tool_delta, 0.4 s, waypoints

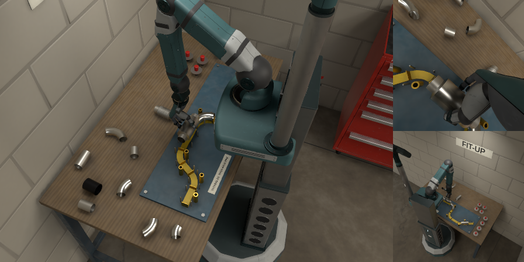R -38 1213 935, 55 80 -25, -73 60 33, 34, tips 16 12 124, 16 78 126, 7 45 63. Base. Camera 2162, 0 80 60, 100 0 0

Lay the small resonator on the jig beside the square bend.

R503511513500499499485t502527495i502473494m500500500 B500500499
